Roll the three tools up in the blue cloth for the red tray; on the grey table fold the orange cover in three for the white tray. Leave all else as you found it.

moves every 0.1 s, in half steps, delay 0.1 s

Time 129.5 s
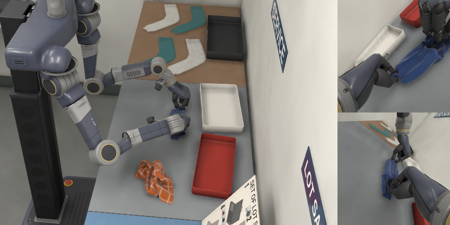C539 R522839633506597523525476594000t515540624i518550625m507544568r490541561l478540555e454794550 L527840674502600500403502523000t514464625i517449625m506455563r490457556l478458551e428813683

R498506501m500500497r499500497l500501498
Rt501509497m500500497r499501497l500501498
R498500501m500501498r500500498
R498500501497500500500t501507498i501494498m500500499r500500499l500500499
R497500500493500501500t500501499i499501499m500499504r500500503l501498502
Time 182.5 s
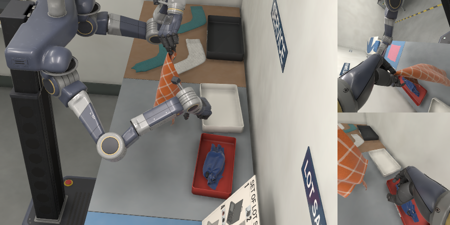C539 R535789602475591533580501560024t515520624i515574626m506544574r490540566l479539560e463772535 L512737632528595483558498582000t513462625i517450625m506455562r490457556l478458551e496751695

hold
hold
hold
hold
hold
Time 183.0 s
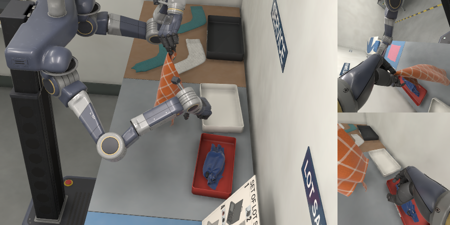C539 R535789602475591533580501560024t515520624i515574626m506544574r490540566l479539560e463772535 L512737632528595483558498582000t513462625i517450625m506455562r490457556l478458551e496751695

hold
hold
hold
hold
hold
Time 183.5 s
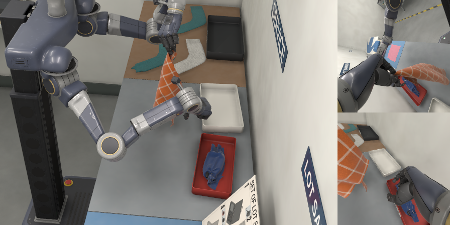C539 R535789602475591533580501560024t515520624i515574626m506544574r490540566l479539560e463772535 L512737632528595483558498582000t513462625i517450625m506455562r490457556l478458551e496751695

hold
hold
hold
hold
hold
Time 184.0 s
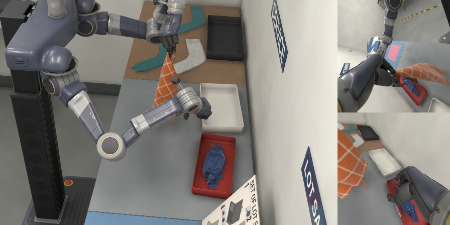C539 R535789602475591533580501560024t515520624i515574626m506544574r490540566l479539560e463772535 L512737632528595483558498582000t513462625i517450625m506455562r490457556l478458551e496751695

hold
hold
hold
hold
hold
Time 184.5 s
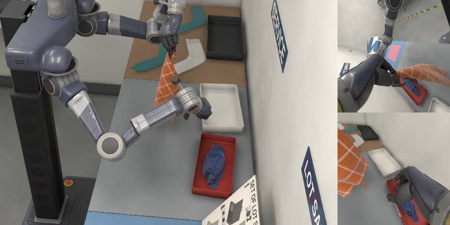C539 R535789602475591533580501560024t515520624i515574626m506544574r490540566l479539560e463772535 L512737632528595483558498582000t513462625i517450625m506455562r490457556l478458551e496751695

hold
R498496504499498498500
R500492516499486496500 L496498501502506499500
R502488530499472496500 L494498502503510497500e501490507
R503486537498464494500 L494500502504512499500e500486513
R503486537498464494500 L494500502504512499500e502480509
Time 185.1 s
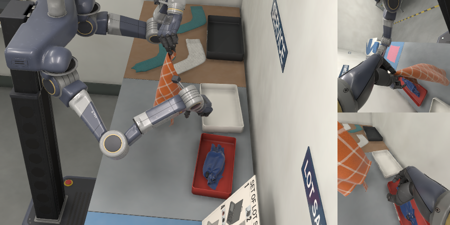C539 R535787605473592528571499570024t515520624i515574626m506544574r490540566l479539560e469769539 L512737632528595484561495579000t513462625i517450625m506455562r490457556l478458551e496749696

R501486536498466494500 L493498501503514497500
R501486536498466494500 L493498501503514497500e501484507
R503484534499466493500 L493498501504512499500e501480510
R502486533499466493500 L494498502504512499500e501480510
R497488531498468494500 L493498501504514499500
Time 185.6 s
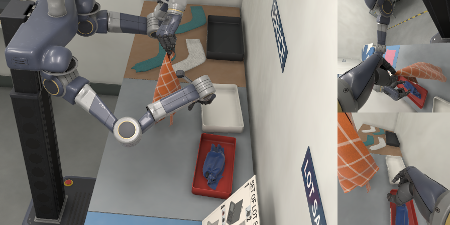C539 R536783615471594517544497590024t515520624i515574626m506544574r490540566l479539560e479762548 L511737632527595484571492570000t513462625i517450625m506455562r490457556l478458551e497744698

R495488528498470494500 L493498501503512497500e501480504
R494488524498470494500 L492498499503512497500e499480511
R492490522498472494500 L493500501504512499500
R490490522498472494500 L494500502504512499500e501480504
R490490522498472494500 L493498501503512497500
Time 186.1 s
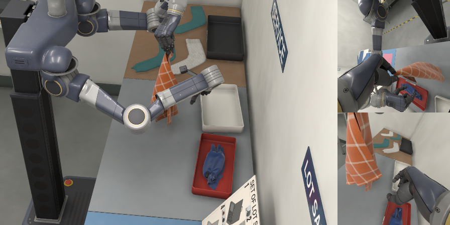C539 R536781621473596507516497599024t515520624i515574626m506544574r490540566l479539560e484756557 L510737632527595484578488561000t513462625i517450625m506455562r490457556l478458551e497739699

R492490522498472494500 L493498501503512497500e498480507
R492490522499472496500 L493498501504514499500e498476507
R491490521497474497500 L493500501504512499500
R490490519497476497500 L493500501504510499500e498484504
R493492514499482496500 L494500500503508497500
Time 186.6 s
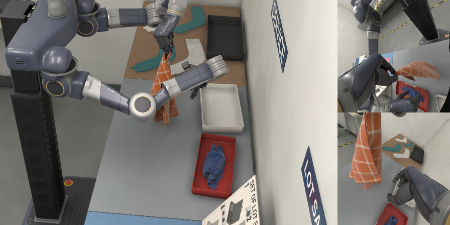C539 R534778627476597499490499600024t515520624i515574626m506544574r490540566l479539560e488750567 L508737632527595485585485551000t513462625i517450625m506455562r490457556l478458551e496734701

R495496510500488497500 L494498500502506499500
R495498504499494498500
hold
hold
hold
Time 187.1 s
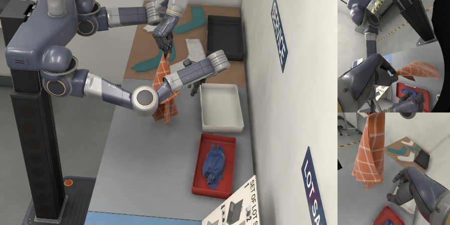C539 R534778628478598496482500598024t515520624i515574626m506544574r490540566l479539560e489749569 L508737632527595485586484548000t513462625i517450625m506455562r490457556l478458551e496733700

hold
hold
L496500498
hold
hold
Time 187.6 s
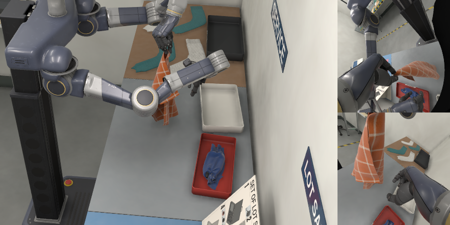C539 R534777628478598496482500598024t515520624i515574626m506544574r490540566l479539560e489749569 L508737632527595485586484548000t513462625i517450625m506455562r490457556l478458551e496733700

hold
hold
hold
hold
R493500504502496499500t500498501i500501500 L497498500499494498500e496494514
R488500510502490496500 L496498501496488498500e494492526
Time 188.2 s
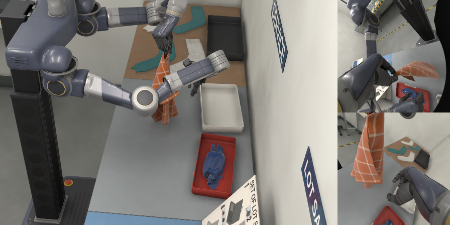C539 R534778628478598496482500598024t515520624i515574626m506544574r490540566l479539560e489749569 L508737632527595485586484548000t513462625i517450625m506455562r490457556l478458551e496732701

R488500513500488494500t500499500 L497498503494484500500e493492529
R489502515500490494500 L497498503493484501500
R489504512502490496500 L496500501493484501500e494498524
R489502512502490496500 L497500500494486500500e490494529
R489500512500490494500 L497498500494486500500
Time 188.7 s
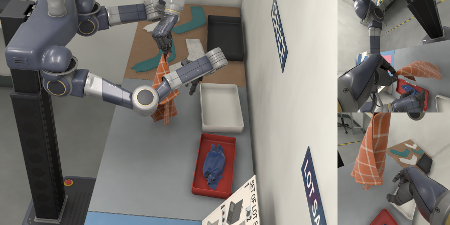C539 R531778632483598496472499596026t515518624i515575626m506544574r490540566l479539560e489750571 L508737632529594484578486561000t513462625i517450625m506455562r490457556l478458551e494731709

R489500512500490494500 L496498501493484501500e492496522
R489502512502490496500 L494500500493486501500
R489502512502490496500 L496500501494486500500
R491500508502492496500 L497500500497490500500
R494500502 L497498500497494500500
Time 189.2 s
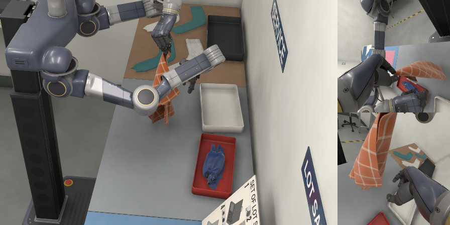C539 R529779635488599495463500593026t515518624i515575626m506544574r490540566l479539560e489751572 L508737633531593483569490572000t513462625i517450625m506455562r490457556l478458551e492731714

hold
R497500500500500500500
hold
hold
hold
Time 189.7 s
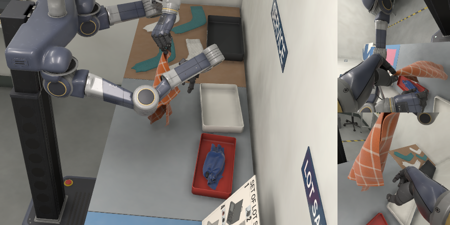C539 R529779635488599495462500593026t515518624i515575626m506544574r490540566l479539560e489751572 L508737632532593483568491573000t513462625i517450625m506455562r490457556l478458551e492732715

hold
hold
hold
hold
hold
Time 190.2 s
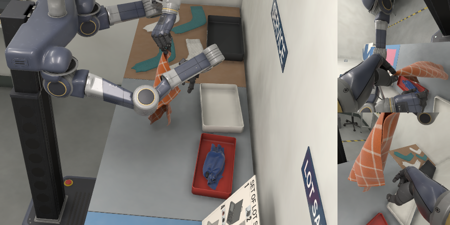C539 R529779635488599495462500593026t515518624i515575626m506544574r490540566l479539560e489751572 L508737632532593483568491573000t513462625i517450625m506455562r490457556l478458551e492732715

hold
hold
hold
hold
hold
hold
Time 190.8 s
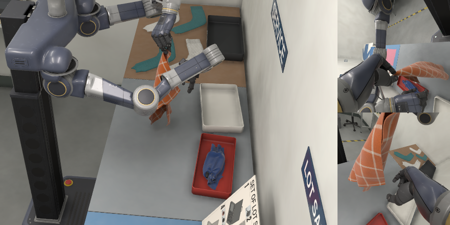C539 R529779635488599495462500593026t515518624i515575626m506544574r490540566l479539560e489751572 L508737632532593483568491573000t513462625i517450625m506455562r490457556l478458551e492732715

hold
hold
hold
hold
hold
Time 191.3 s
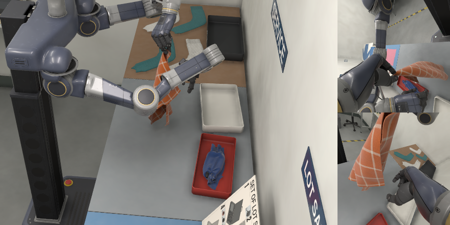C539 R529779635488599495462500593026t515518624i515575626m506544574r490540566l479539560e489751572 L508737632532593483568491573000t513462625i517450625m506455562r490457556l478458551e492732715

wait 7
R479502491500492500500i500499500
R461504485498486501500t500503500i500497500e494510481
R459504482498488501500t501504499i501495499m500500499r500500499l500500499e493510477
R465502483501492502500t500502500i500498500m499500500r500500499l499500500
R472504482501496502500t500503500i500496500
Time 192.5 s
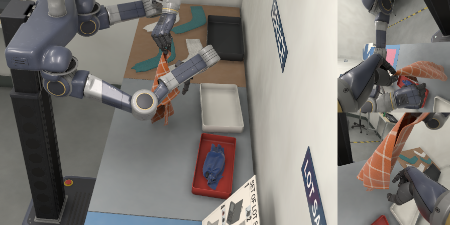C539 R522780632488599494455500589021t515522624i515571625m506544574r490540566l479539559e488754567 L508737632532593483568491573000t513462625i517450625m506455562r490457556l478458551e492731715

R477502483t500501501i500498501m500500501r500500501
R483500489t500503500i500495500l501500500
R489500493t500504500i500494500l501500500
Rt500505500i500494500
Ri500494500
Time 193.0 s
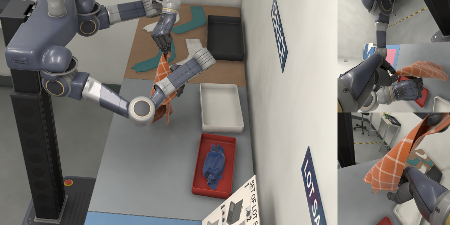C539 R518781629488599494454500589014t515526624i515565626m506543575r490540566l479539560e486756563 L508737632532593483568491573000t513462625i517450625m506455562r490457556l478458551e492732715

Rt500504500i500494500
Rt500504500i500494500
Rt500504500i501494500
Rt500504500i501493500
Rt500504500i501493500
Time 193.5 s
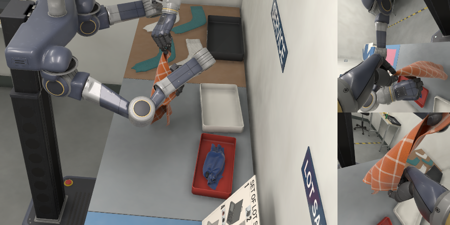C539 R518781629488599494454500589004t515531624i516557626m506543575r490540566l479539560e486756564 L508737632532593483568491573000t513462625i517450625m506455562r490457556l478458551e492731715

Rt500504500i501494499
Rt500505500i501493498
Rt500505500
Rt499505500
Rt499506499
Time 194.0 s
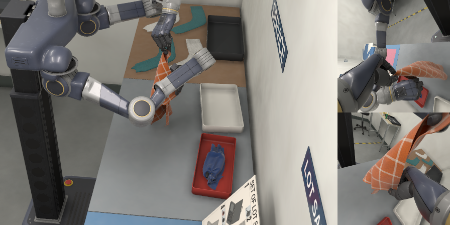C539 R518781629488599494454500589000t515536625i517551625m506543575r490540566l479539560e486756564 L508737632532593483568491573000t513462625i517450625m506455562r490457556l478458551e492731715

Rt500507499
Rt500505499i500499500
Rt501507498i501496499m500500499r500500499l500500499
Rt501512496i501490496m500500497r500500497l500500497
Rt501513496i502488496l501500497
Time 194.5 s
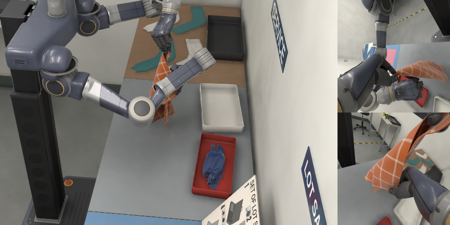C539 R518781629488599494454500589000t515538625i517552626m506544574r490540565l479539559e486756564 L508737632532593483568491573000t513462625i517450625m506455562r490457556l478458551e492731715

Rm500500497r500500497
Rm500500497r500500497l501501497
Rm500500497
Rt502513496i502489496m500500497r500500497
Rm500500497r500500497l500500498
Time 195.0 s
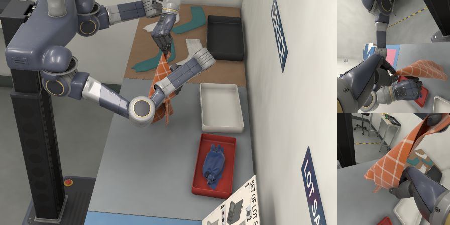C539 R518781629488599494454500589000t513539625i518550625m506544569r490540561l479540555e486756564 L508737632532593483568491573000t513462625i517450625m506455562r490457556l478458551e492731715

Ri501489496m500500497l500500498
Rm500500497r500501497l500500498
Rt503512496m500500497l500501498
hold
Rm500501498r499501499
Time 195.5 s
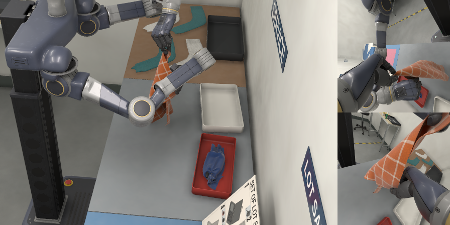C539 R518781629488599494454500589000t512540624i517550625m506544564r490541557l479541552e486756564 L508737632532593483568491573000t513462625i517450625m506455562r490457556l478458551e492732715

Rl500501499
hold
Rr500501499
hold
Rr500501499
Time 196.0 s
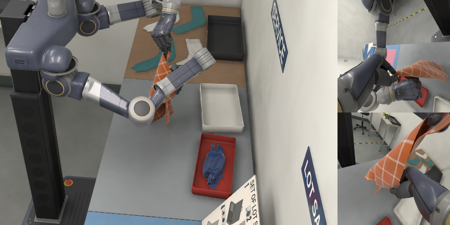C539 R518781629488599494454500589000t512540624i517550625m506545563r490542556l478542551e486756564 L508737632532593483568491573000t513462625i517450625m506455562r490457556l478458551e492731715

hold
hold
hold
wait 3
R506492500500514497500 L501502517497484503500
R514488504502528496500 L504502536495470504500
